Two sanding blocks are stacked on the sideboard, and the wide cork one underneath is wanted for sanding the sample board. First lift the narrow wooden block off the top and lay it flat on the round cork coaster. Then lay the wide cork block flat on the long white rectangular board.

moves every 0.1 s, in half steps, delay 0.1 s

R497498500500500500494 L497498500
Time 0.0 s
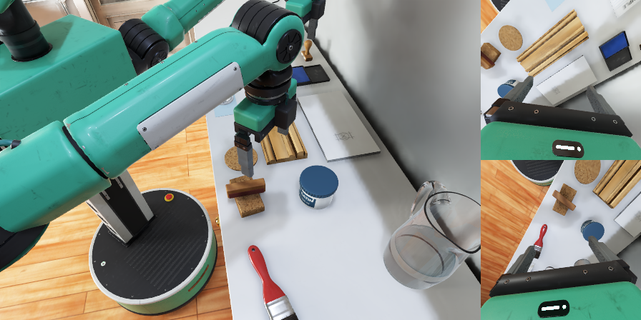C550 R510600336500600500556500583110e435559282 L537599428501600500557500582110e495572506

R493508505500494500500
R487526513500486500491
R481544520500476500500
R477558528500466500491
R475566534500462500500
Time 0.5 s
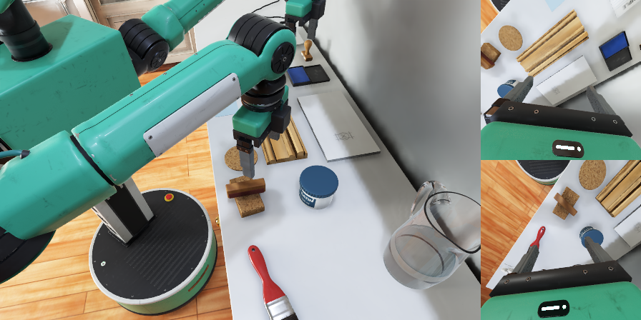C550 R507606339499600500545500589087e435561280 L537599428501600500557500582110e495572506

R475568534500462500490
R475570531498462499500
R476570529501462498491
R476572529500462500500
R478572526500464500500
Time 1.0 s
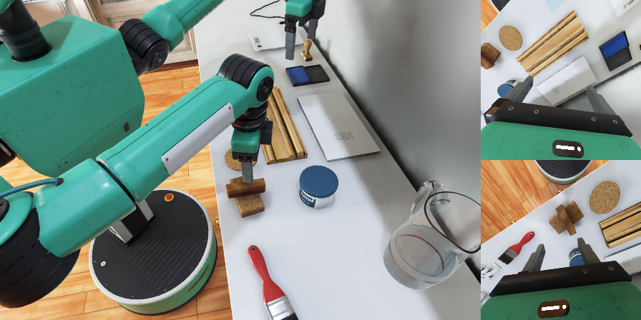C550 R501625347500600500512500599067e438571279 L537599428501600500557500582110e495572506

R481574523500464500500
R485574519500462500500e510538503
R491562511500472500500
R495542503500488500500
R497522500
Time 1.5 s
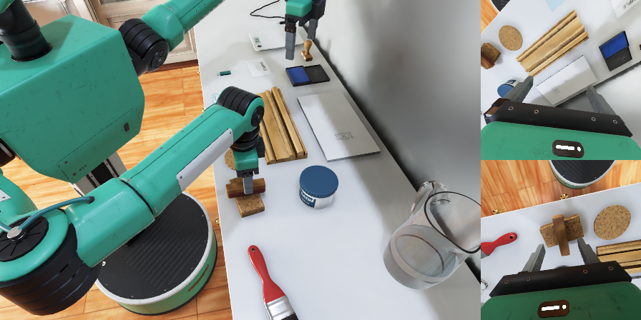C550 R498642352500600500483500599067e440581279 L537599428501600500557500582110e495572506

R496508499
hold
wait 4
R496496499
hold
hold
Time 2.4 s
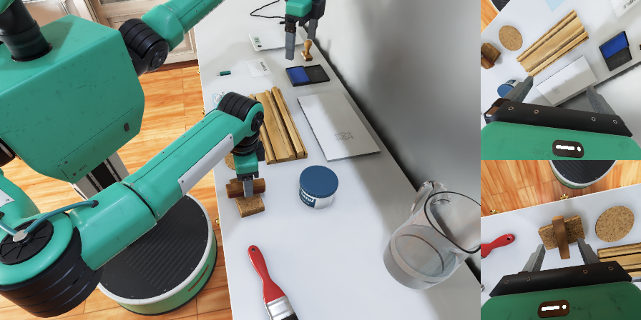C550 R497645352500600500483500598067e440583279 L537599428501600500557500582110e495572506

R497502500500500500487
R497520500
R497538503500500497492
R497540503
R496530502
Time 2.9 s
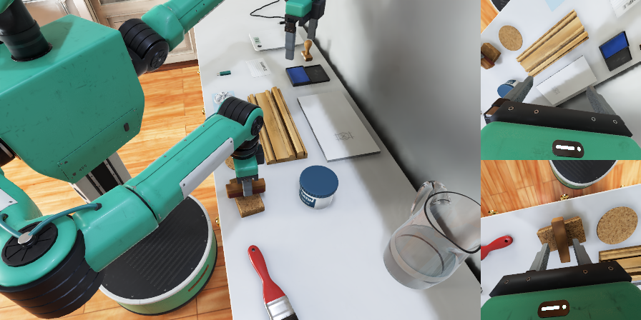C550 R497650352500600500483500598048e441585279 L537599428501600500557500582110e495572506

R497516500
R497506500
hold
R497498500500500500462
hold
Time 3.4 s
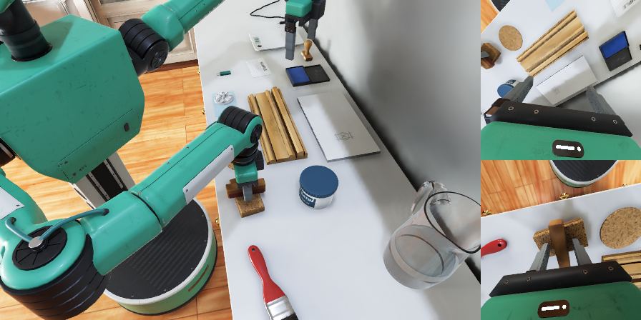C550 R497654353501600500483500598048e441587279 L537599428501600500557500582110e495572506

hold
hold
hold
hold
R496472502
R494448513
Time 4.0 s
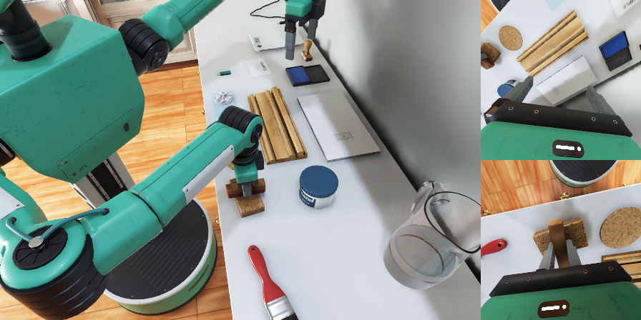C550 R497654353500600500483500598023e441587279 L537599428501600500557500582110e495572506

R492444548
R490458582
R489474602
R489494605 L497498500
R486516602
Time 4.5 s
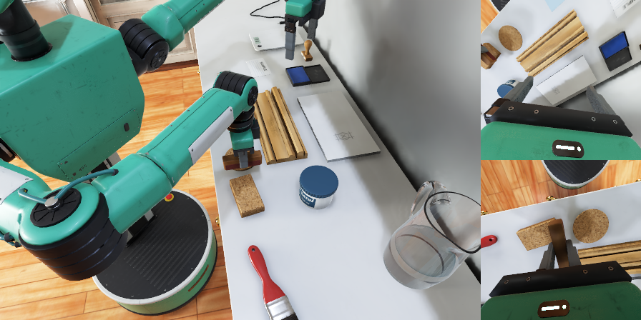C550 R495643370500600499483501598023e446582289 L537599428501600500557500582110e495572506

R486536592
R489556566
R494566539502498501500
R497554516
R497536503501500498500
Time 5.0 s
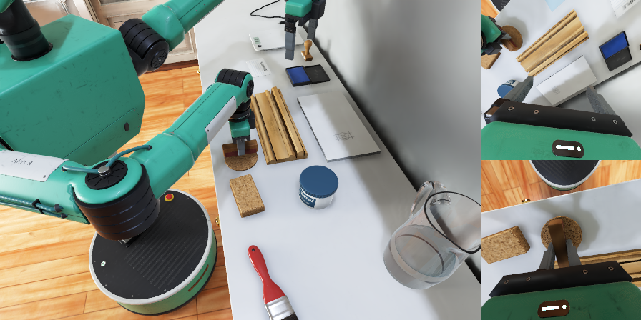C550 R493656388499600500482500598023e453588305 L537599428501600500557500582110e495572506

R497520500
R496512499
hold
hold
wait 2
R497500500500500500527
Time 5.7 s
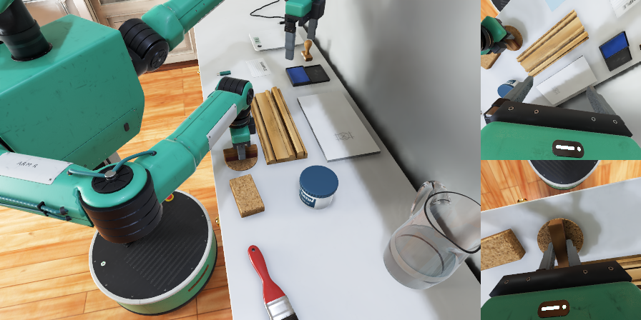C550 R493660388500600500482500598023e453591305 L537599428501600500557500582110e495572506

hold
hold
hold
hold
hold
R498472499
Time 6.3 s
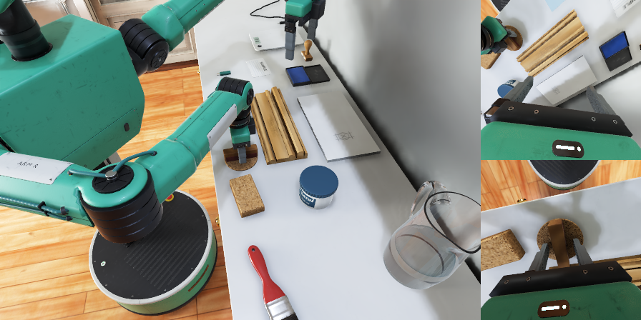C550 R493660389500600500482500598050e453591305 L537599428501600500557500582110e495572506

R497444497 L495500496
R492420494 L483508476500506500500e510500490
R486406486 L471520453500510500500e521500478
R477404468 L457534429500516500500e527494470
R464414452 L449540414500518500500e529478459
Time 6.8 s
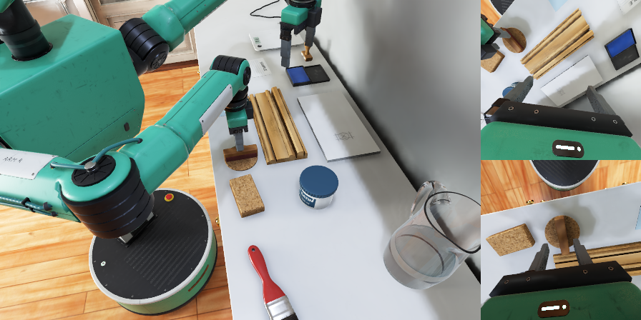C550 R492643386500600500482500598050e452583303 L534603421500600500561500579110e497572504

R454430436 L446542409500520500500e529466452
R446446427 L447544407500522500500e531462443
R441464421e455476422 L447544407498522499500e532460436
R439474416 L447546407498520499500e534462427
R438482415 L447544410499520502500e533464419
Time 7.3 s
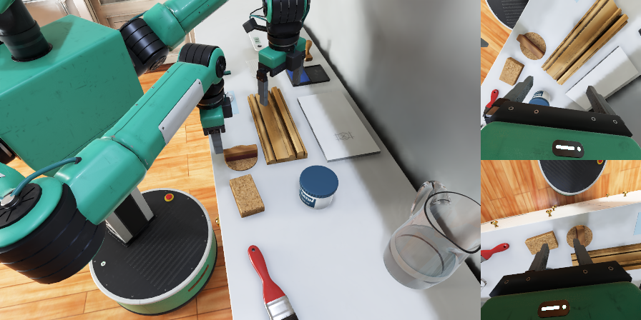C550 R479628368501600500482500598050e442573285 L521615397501600500575499566110e505563490

R436488414 L447544407499520502500e535468410
R436488414 L447544407498522499500e534472401
R437488412 L447546407498522499500e532478395
R436488414 L447550410499520502500e528486391
R436488414 L449554411499520502500e526496387
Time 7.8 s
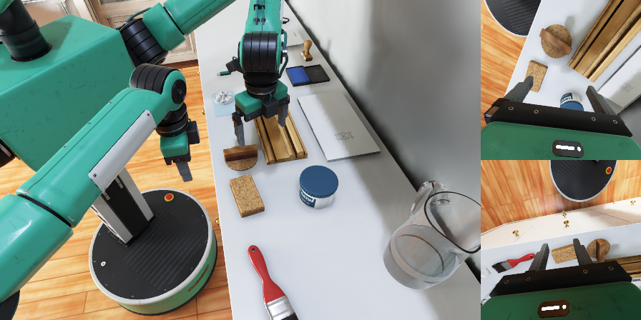C550 R464625345500600500482500598050e425572263 L508627372500600500586499551110e514555466

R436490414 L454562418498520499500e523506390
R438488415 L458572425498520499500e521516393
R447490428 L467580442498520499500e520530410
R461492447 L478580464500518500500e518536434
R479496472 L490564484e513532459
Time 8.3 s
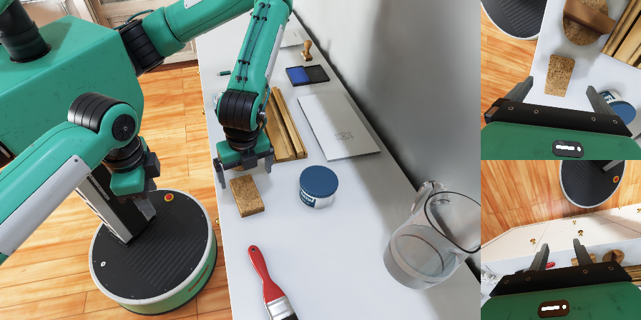C550 R449622324501600501482499598050e403574246 L498646353501600501594499534110e520557439

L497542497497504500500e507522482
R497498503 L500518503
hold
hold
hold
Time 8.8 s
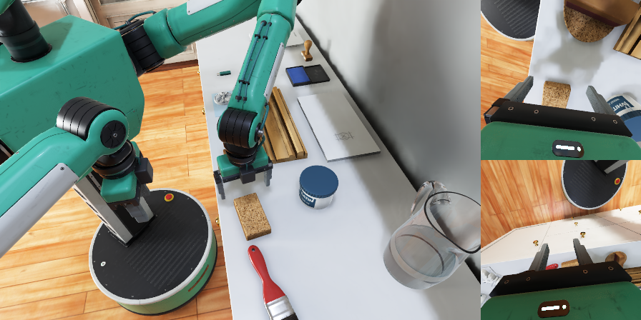C550 R448622322500600500482500598050e398574244 L497654352500600500595500531110e522561434

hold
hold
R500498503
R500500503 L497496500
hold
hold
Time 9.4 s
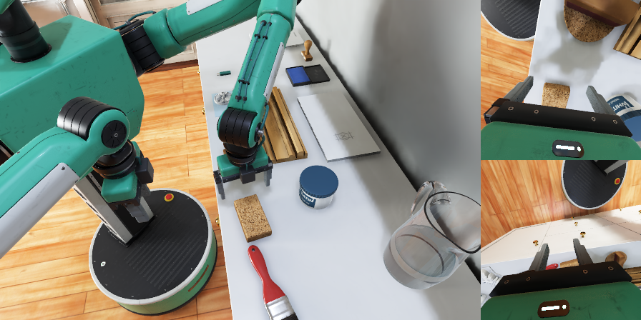C550 R448622322500600500482500598050e398574244 L497654352500600500595500531110e522561434

L499498502
R499498502
L501490493
L504476473
L513476443
L519494414503500500500
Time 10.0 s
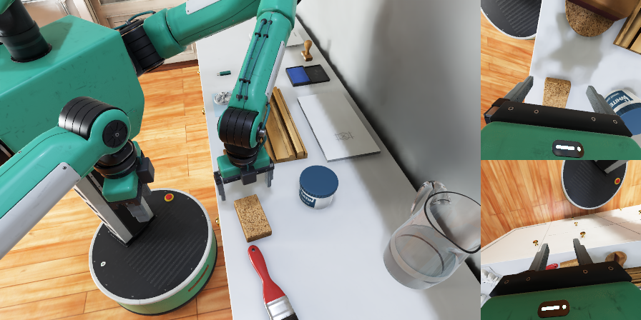C550 R448622322500600500482500598050e399574244 L498651348500600499595500531110e522560432

L518520419
L509546451e501530442
L504552483e502526466
L500540500
L499522502
